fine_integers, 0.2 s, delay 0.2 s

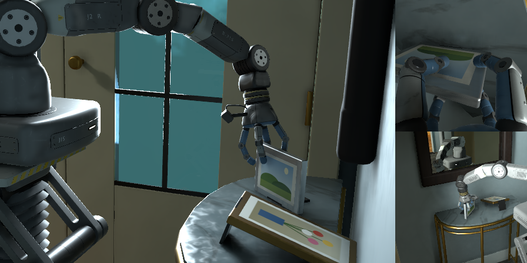R 455 325 823, 25 -21 -95, 3 98 -21, 48, tips 0 -31 123, 31 0 123, 0 30 123, -31 0 123. Camera 632 -856 1154, -27 94 -23, 96 29 4
45462,32534,82287,9,28684,-3033,4787,0,-3081,12301,3109,0,12290,0,3046,12276,-3103,0,12283

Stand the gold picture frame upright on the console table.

44726,33282,84325,9,28684,-3030,6823,0,-4222,12349,4200,0,12328,0,4221,12376,-4212,0,12336
